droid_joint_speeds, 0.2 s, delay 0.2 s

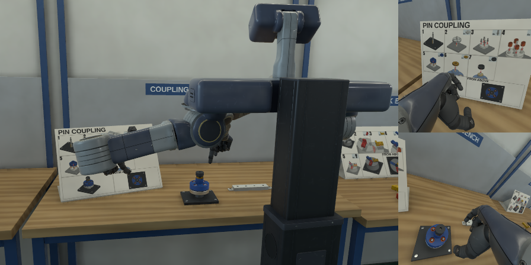R joints -13 107 -104 99 70 -102 145, 401 81 192, 19 11 -97, 84 -53 11, 41, tips 15 8 125, 15 86 125, 7 43 74, -10 40 65, -22 40 58. L joints 95 78 -100 99 61 -35 69, 501 431 112, 36 -41 -84, -75 -67 0, 27, tips 16 -18 106, 16 -76 108, 6 -43 74, -10 -40 66, -22 -39 60. Torso joints 603. Base. Camera -819 458 548, 95 -25 -20, -25 -97 3

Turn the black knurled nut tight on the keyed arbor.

[0.15, 0.01, -0.18, 0.40, -0.46, 0.24, 0.06, 0.57, 0.000, 0.000, 0.000, 0.000, 0.000, 0.000, 0.000, 0.000, 0.000, 0.000, 0.000, 0.000, 0.004, -0.003, 0.005, 0.00, 0.02, 0.01, 0.00, 0.03, -0.01, -0.01, 0.72, 0.000, 0.000, 0.000, 0.000, 0.000, 0.000, 0.000, 0.000, 0.000, 0.000, 0.000, 0.000, 0.000, 0.000, 0.000, -0.009, 0.000, 0.000, 0.00]
